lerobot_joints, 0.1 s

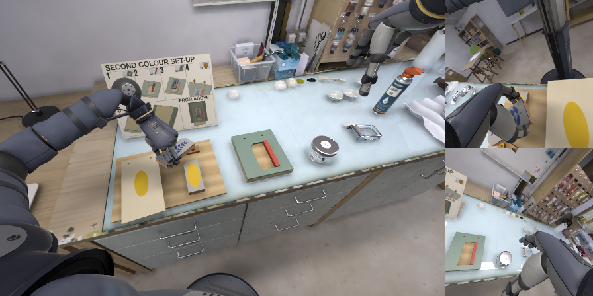R joints 107 41 -73 105 -104 97 -119, 537 -150 422, 0 0 -100, 100 0 0, 96, tips 15 -12 123, 21 106 124, 4 106 125, -13 107 122, -28 104 102. L joints 44 61 -45 97 107 -92 -80, 427 294 125, -4 2 -100, 34 94 0, 48, tips 14 -16 124, 23 -79 125, 6 -80 126, -11 -43 56, -22 -41 51. Torso joints 833. Base. Camera 124 20 619, 61 16 -77, 26 -97 0
{"right_j1.pos": 106.6, "right_j2.pos": 40.9, "right_j3.pos": -73.4, "right_j4.pos": 105.4, "right_j5.pos": -104.1, "right_j6.pos": 96.7, "right_j7.pos": -118.6, "right_grip.pos": 100, "right_thumb_x.pos": 14.9, "right_thumb_y.pos": -12.0, "right_thumb_z.pos": 123.1, "right_index_x.pos": 21.1, "right_index_y.pos": 105.6, "right_index_z.pos": 124.2, "right_middle_x.pos": 3.9, "right_middle_y.pos": 106.3, "right_middle_z.pos": 125.3, "right_ring_x.pos": -12.6, "right_ring_y.pos": 106.7, "right_ring_z.pos": 121.6, "right_little_x.pos": -28.2, "right_little_y.pos": 104.4, "right_little_z.pos": 102.2, "left_j1.pos": 44.1, "left_j2.pos": 60.9, "left_j3.pos": -45.2, "left_j4.pos": 97.1, "left_j5.pos": 106.9, "left_j6.pos": -91.8, "left_j7.pos": -79.6, "left_grip.pos": 50, "left_thumb_x.pos": 13.8, "left_thumb_y.pos": -16.0, "left_thumb_z.pos": 124.4, "left_index_x.pos": 23.5, "left_index_y.pos": -79.3, "left_index_z.pos": 125.2, "left_middle_x.pos": 6.3, "left_middle_y.pos": -79.7, "left_middle_z.pos": 125.5, "left_ring_x.pos": -10.5, "left_ring_y.pos": -42.6, "left_ring_z.pos": 55.9, "left_little_x.pos": -22.0, "left_little_y.pos": -41.4, "left_little_z.pos": 50.7, "t1.pos": 832.6, "forward.pos": 0.0, "left.pos": 0.0, "turn_left.pos": 0.0}

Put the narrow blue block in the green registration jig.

{"right_j1.pos": 106.6, "right_j2.pos": 41.0, "right_j3.pos": -73.4, "right_j4.pos": 105.4, "right_j5.pos": -104.0, "right_j6.pos": 96.7, "right_j7.pos": -118.6, "right_grip.pos": 100, "right_thumb_x.pos": 14.9, "right_thumb_y.pos": -12.0, "right_thumb_z.pos": 123.1, "right_index_x.pos": 21.1, "right_index_y.pos": 105.6, "right_index_z.pos": 124.3, "right_middle_x.pos": 3.9, "right_middle_y.pos": 106.3, "right_middle_z.pos": 125.3, "right_ring_x.pos": -12.6, "right_ring_y.pos": 106.7, "right_ring_z.pos": 121.6, "right_little_x.pos": -28.2, "right_little_y.pos": 104.3, "right_little_z.pos": 102.2, "left_j1.pos": 45.7, "left_j2.pos": 55.4, "left_j3.pos": -46.1, "left_j4.pos": 98.2, "left_j5.pos": 102.6, "left_j6.pos": -86.6, "left_j7.pos": -67.5, "left_grip.pos": 35, "left_thumb_x.pos": 18.3, "left_thumb_y.pos": -58.1, "left_thumb_z.pos": 110.3, "left_index_x.pos": 21.5, "left_index_y.pos": -56.7, "left_index_z.pos": 120.4, "left_middle_x.pos": 5.6, "left_middle_y.pos": -57.3, "left_middle_z.pos": 119.0, "left_ring_x.pos": -9.9, "left_ring_y.pos": -42.0, "left_ring_z.pos": 55.7, "left_little_x.pos": -21.5, "left_little_y.pos": -41.4, "left_little_z.pos": 50.7, "t1.pos": 832.7, "forward.pos": 0.0, "left.pos": 0.0, "turn_left.pos": 0.0}
